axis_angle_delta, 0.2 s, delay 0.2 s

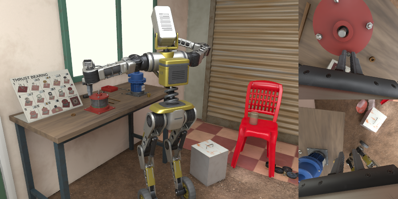R 419 -250 262, 0 0 -100, -67 -75 0, 24. L 273 478 121, 0 0 -100, -77 64 0, 12. Base. Camera -1360 750 591, 87 -39 -31, -41 -91 0

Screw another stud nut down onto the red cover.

right position: 0.0 0.0 0.0
left position: -0.1 0.0 -0.2; rotation: 0.00 0.00 -1.00 51.8; gripper: 0.9
